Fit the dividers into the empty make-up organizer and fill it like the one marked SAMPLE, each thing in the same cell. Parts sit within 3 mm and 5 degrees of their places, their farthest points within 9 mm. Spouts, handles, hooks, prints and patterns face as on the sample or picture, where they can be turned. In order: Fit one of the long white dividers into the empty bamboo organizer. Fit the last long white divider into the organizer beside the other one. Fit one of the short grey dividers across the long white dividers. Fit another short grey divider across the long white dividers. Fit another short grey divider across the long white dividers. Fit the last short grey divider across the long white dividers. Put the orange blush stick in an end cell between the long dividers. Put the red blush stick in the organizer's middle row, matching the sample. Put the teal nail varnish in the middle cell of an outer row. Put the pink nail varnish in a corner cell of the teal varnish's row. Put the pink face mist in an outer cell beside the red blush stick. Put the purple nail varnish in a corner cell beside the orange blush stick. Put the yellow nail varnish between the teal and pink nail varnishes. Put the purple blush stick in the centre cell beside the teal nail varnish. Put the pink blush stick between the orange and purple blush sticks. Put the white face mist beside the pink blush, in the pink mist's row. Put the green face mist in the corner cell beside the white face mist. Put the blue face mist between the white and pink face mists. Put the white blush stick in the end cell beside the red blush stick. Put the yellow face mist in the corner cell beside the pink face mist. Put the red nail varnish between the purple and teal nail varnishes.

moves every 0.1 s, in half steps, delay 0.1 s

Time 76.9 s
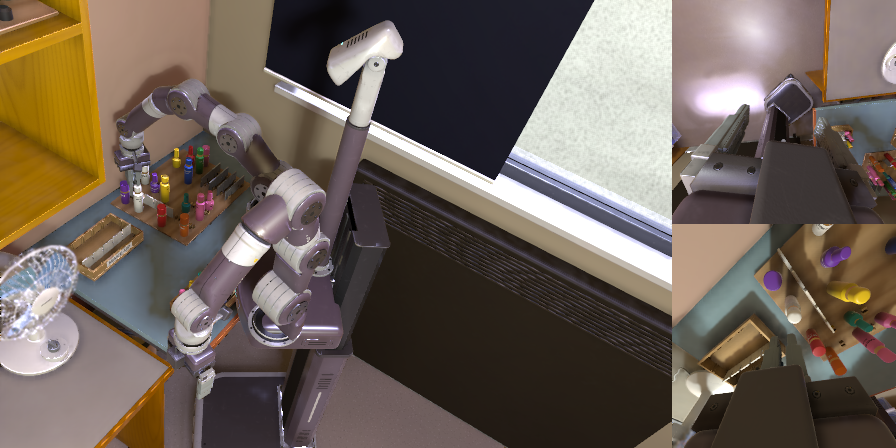C543 R407819588499600499577501564011e453714566 L485771399499600500432499573094e523669435

R515564564502448499500
R508584535502472499500
R504586514503488501500
R502570503
R502548499
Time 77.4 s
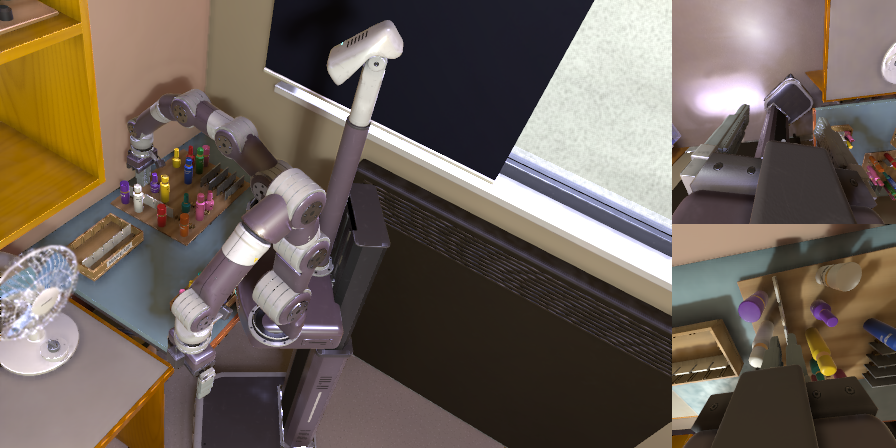C543 R409835603500600499545501589011e452729576 L484771399499600500432500573094e523669435

R502524499
hold
hold
hold
hold
hold
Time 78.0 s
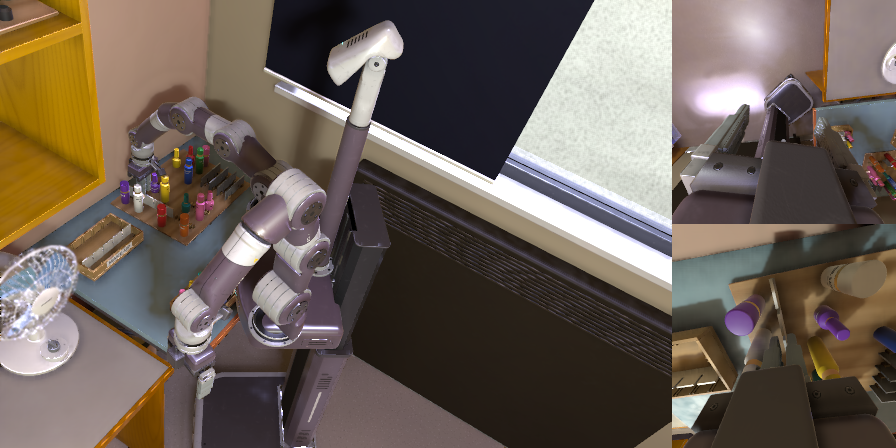C543 R409842603500600500545500589011e451735576 L484771399499600500432500573094e523669435

R502498496
hold
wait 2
R504508500
R508520497499500498500
R506524498
